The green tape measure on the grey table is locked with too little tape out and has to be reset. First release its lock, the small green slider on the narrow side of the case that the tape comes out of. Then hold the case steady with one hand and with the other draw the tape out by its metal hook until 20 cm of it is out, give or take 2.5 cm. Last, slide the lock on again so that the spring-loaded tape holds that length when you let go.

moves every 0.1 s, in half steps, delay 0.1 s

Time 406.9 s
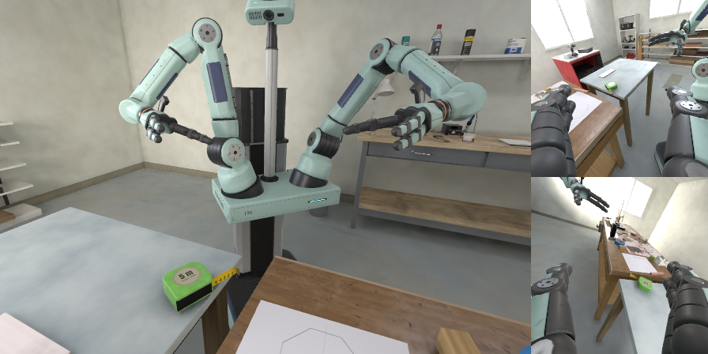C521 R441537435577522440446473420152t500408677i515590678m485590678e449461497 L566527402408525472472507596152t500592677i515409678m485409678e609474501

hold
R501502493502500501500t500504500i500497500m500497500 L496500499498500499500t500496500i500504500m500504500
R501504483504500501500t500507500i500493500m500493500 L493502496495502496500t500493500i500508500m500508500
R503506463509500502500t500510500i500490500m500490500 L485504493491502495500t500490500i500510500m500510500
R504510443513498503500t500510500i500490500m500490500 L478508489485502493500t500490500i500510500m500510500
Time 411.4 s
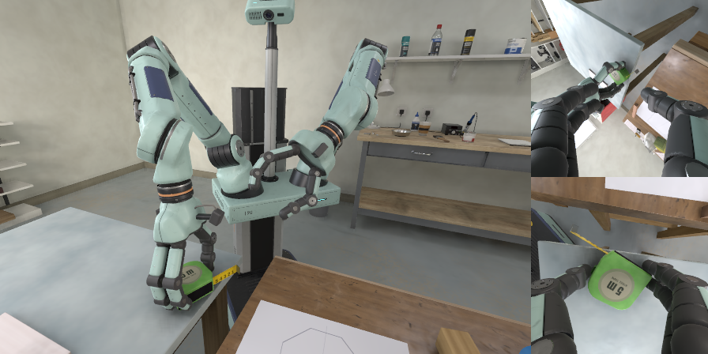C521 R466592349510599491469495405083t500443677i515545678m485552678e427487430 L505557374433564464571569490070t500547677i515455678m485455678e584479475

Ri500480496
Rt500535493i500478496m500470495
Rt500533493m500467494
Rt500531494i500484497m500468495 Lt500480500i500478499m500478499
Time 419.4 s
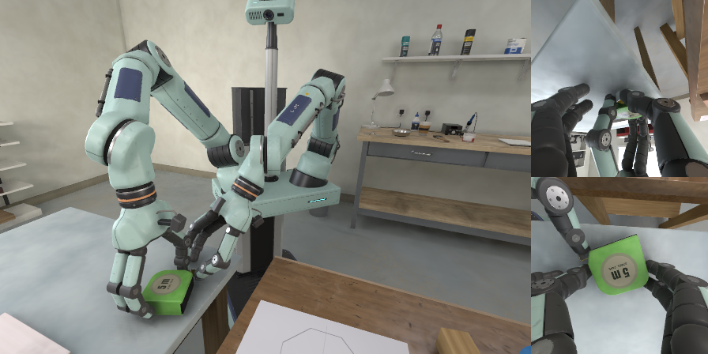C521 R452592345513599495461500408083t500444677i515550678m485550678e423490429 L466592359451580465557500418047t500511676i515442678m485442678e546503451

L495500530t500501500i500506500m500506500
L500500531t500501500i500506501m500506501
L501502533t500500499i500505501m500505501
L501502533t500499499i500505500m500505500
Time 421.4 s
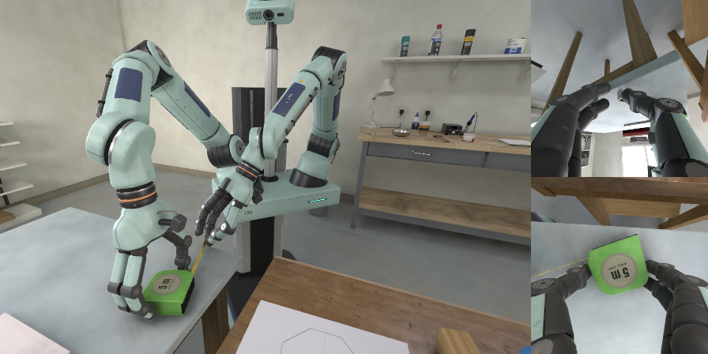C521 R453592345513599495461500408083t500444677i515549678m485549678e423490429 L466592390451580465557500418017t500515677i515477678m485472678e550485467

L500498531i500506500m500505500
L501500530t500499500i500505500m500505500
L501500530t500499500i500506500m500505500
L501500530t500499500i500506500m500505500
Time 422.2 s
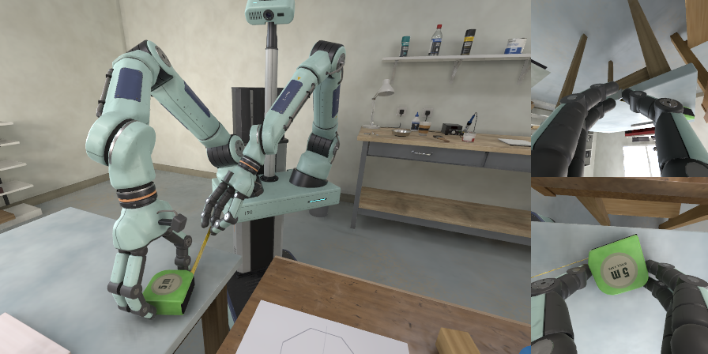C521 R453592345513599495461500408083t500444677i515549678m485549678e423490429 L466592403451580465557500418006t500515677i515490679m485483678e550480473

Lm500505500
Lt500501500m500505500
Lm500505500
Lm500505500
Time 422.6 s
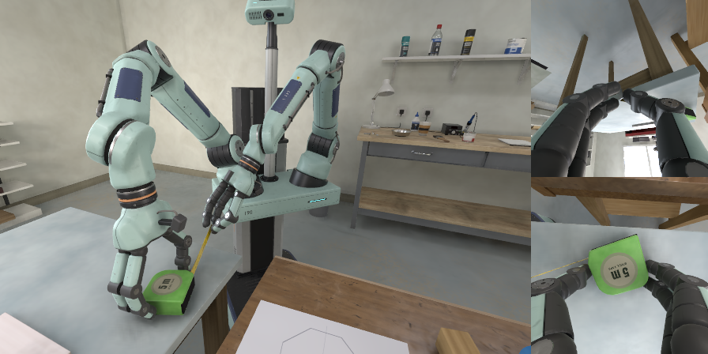C521 R453592345513599495461500408083t500444677i515549678m485549678e423490429 L466592404451580465557500418003t500517676i515493678m485489678e550479474

Lt500497499i500503499m500501499
Lt500493498i500506498m500503498
Rt500512500i500490499m500492500 Lt500489496i500509496m500505497
Rt500523497i500483497m500484498 Lt500489495m500506497
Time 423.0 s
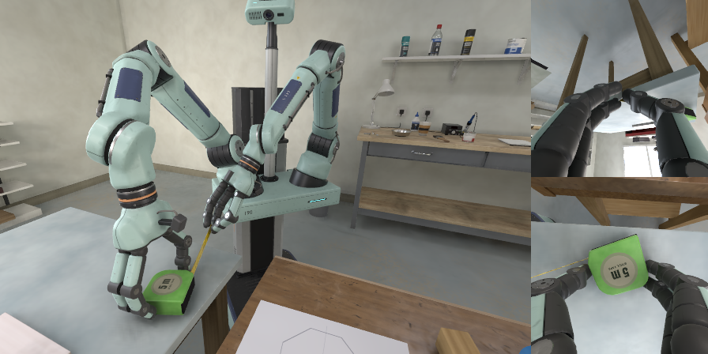C521 R453592345513599495461500408083t500444677i515549678m485549678e423490429 L466592404451580465557500418000t500514676i515496677m485492677e550479474

Rt500534494i500474495m500475496 Lt500493498i500505498m500503499
Rt500534494 Lt500494498
Rt500535494i500472495m500474496
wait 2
R500500500500498500500
R499500502500492500500
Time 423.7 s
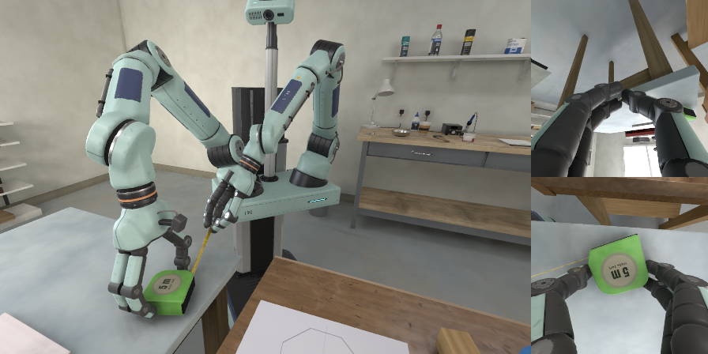C521 R453592345513599495462500408080t500445676i515548678m485548678e423490429 L466592404451580465557500418000t500513676i515496677m485494677e550479474

R497500500500490500500
R499500502500492500500e490508499
R499500502500492500500e490506499 Lt500493497i500506498m500503499
R497500500500492500500e496504499 Lt500491496i500507497m500504498
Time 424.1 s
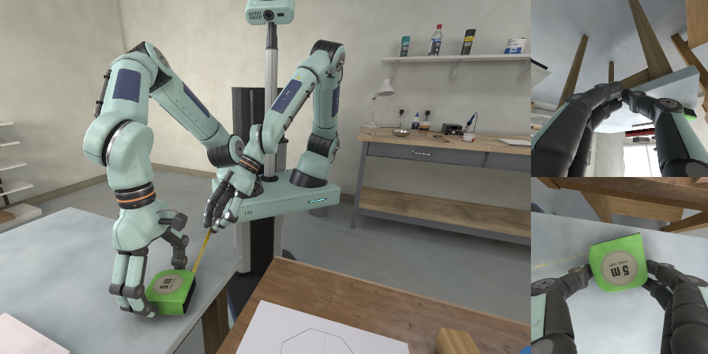C521 R452592345513599496470500405078t500447676i515549678m485546678e422491428 L466592404451580466557500418000t500513676i515496677m485494676e550479474

R500500500501492498500 L500498500t500490496i500508497m500505498
R500500500501494498500
Lt500494498i500506498m500501500
Lt500493497i500507497m500502499
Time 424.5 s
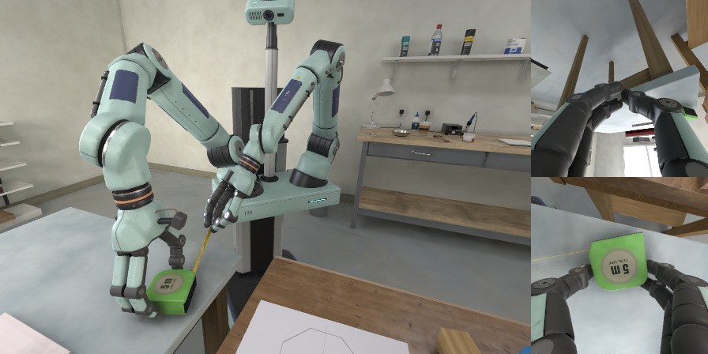C521 R452592345514599497476500403076t500448676i515548678m485544678e421491428 L466592404451580466557500418000t500512676i515496678m485495676e550479475

R500500500500500500500 Lt500492496i500508496m500503498
Lt500491496i500509496m500505498
Lm500504498
Rt500517498i500485498m500489498 Lt500495498i500504498m500502499
Rt500499500i500499500m500499500 Lt500501500i500500501m500499500
Ri500501500m500501500 Li500499500
Lt500501500m500499500
Rt500501500i500501500m500501500 Lt500501500i500499500m500499500
Rt500499500m500501500 Lt500501500i500499500m500498500
Rt500496500i500504500m500505500 Lt500505500i500494500m500494500
Rt500491500i500509500m500514500 Lt500509500i500486499m500488500
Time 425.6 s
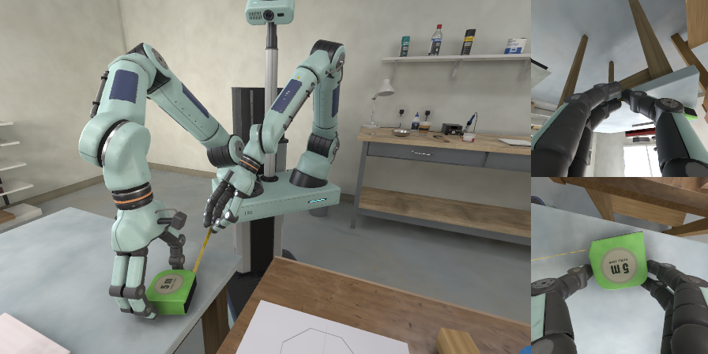C521 R452592345514599497476500403081t500445676i515551678m485547678e421491428 L466592404451580465557500418000t500515676i515494678m485492677e550479475

Rt500489500i500512500m500516500 Lt500512500i500481500m500486501
Rt500493500i500509500m500512500 Li500485500m500488501
Rt500498500i500504500m500505500 Li500492501m500493501
Rt500501500 Lt500501501
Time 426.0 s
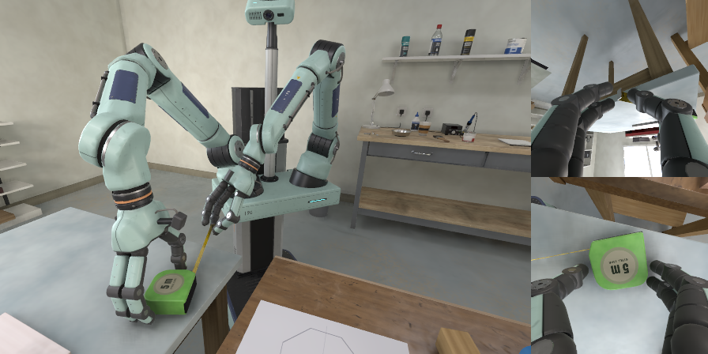C521 R452592345514599497476500403104t500435677i515562678m485561678e421492428 L466592404451580465557500418025t500526676i515478678m485479677e550479475

R500494500 L500496500t500499500
R500486500 L500490500
R502472501 L500478500t500499500
R500456503 L502464501e496484526
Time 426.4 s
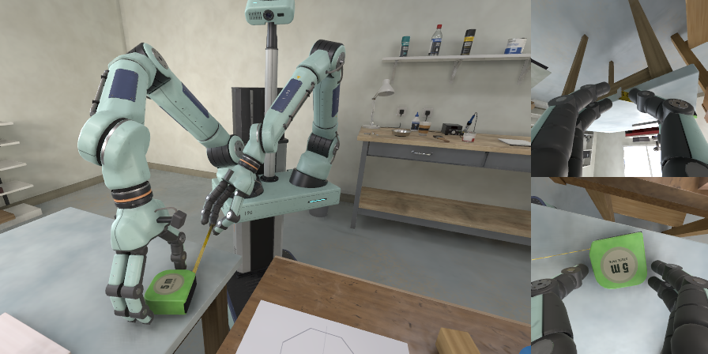C521 R451591345514599497476500403104t500436677i515562678m485562678e422491428 L466591404451580465557500418028t500527676i515475678m485476678e550479475

R499442507496500499500 L503452505e500478534
R496430515488500498500 L508444512e512474539
R494424526483500496500 L520440520e525472542
R493420533477500493500 L531436529e534468550
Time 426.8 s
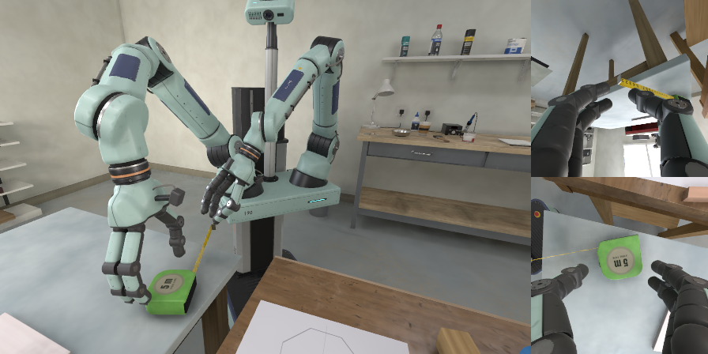C521 R451580347514599493476497403104t500436677i515562678m485562678e423486434 L466582405451580465557500418028t500526677i515475678m485476678e551475481

R494430532477500493500 L534436534e539468556
R495450525483500496500 L534442537e539472556
R497474513491500498500 L529454530e534478547
R497490503496500499500 L523468519e524484533
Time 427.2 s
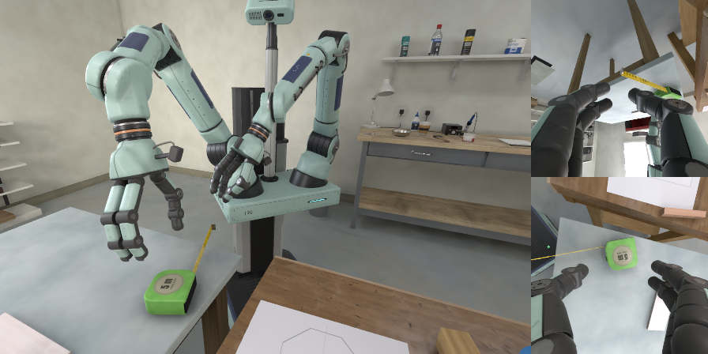C521 R450566353518596478475483405104t500436677i515562678m485562678e425475452 L473569412450580465557499418028t500526677i515475678m485476678e559468492

L514482512501500498500e513492519
L506492505e505496507
R500500500 Le502500501
hold
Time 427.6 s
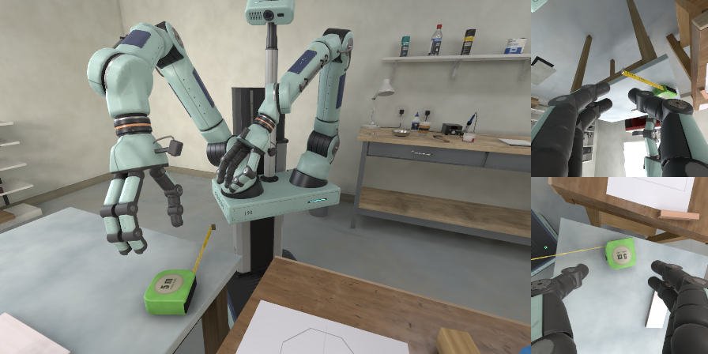C521 R450564353518595476475481405104t500436677i515562678m485562678e425474454 L476564415451580465557500418028t500526677i515475678m485476678e562466497

hold
hold
hold
hold
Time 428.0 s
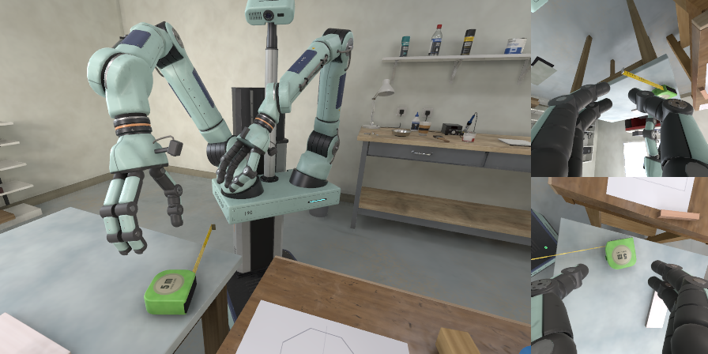C521 R450564353518595476475481405104t500436677i515562678m485562678e426474454 L476564415451580466557500418028t500526677i515475678m485476678e562466497

hold
hold
hold
hold
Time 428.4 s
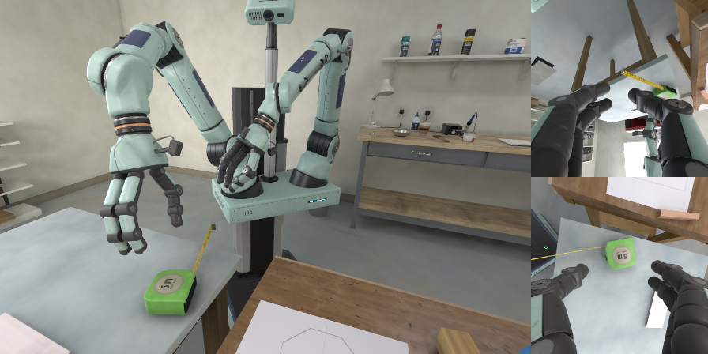C521 R450564353518595476475481405104t500436677i515562678m485562678e425474454 L476564415451580466557500418028t500526677i515475678m485476678e562466497

L500500500
done
